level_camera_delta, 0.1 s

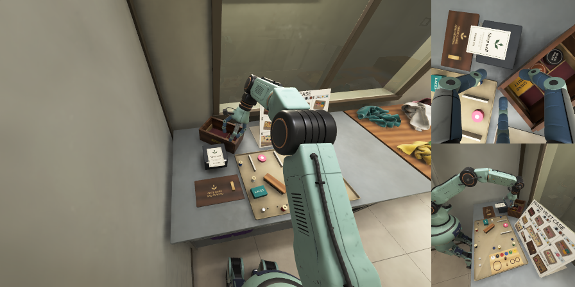R 79 519 518, -35 91 -24, 12 29 95, 65, tips 0 -41 147, 35 20 146, -35 21 147. Base. Camera 665, 0 75 66, 100 0 0

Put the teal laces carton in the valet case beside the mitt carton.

R501499500500500500501t500500500i501501500m500500500 B500500500
